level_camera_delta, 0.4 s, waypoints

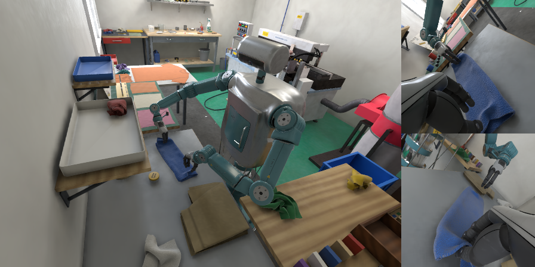R -184 827 1011, 7 99 -12, 46 -14 -87, 4, tips 17 36 125, 21 54 126, 5 56 127. L 0 782 733, -14 99 -3, 57 5 -82, 26, tips 15 -26 124, 21 -68 126, 4 -67 125. Base. Camera 860, 4 59 80, 100 -7 0

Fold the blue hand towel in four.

R505480490504500502496t503534484i498477488m500486493 L511472476505492497501t500500500i500500500m500499500 B500500500
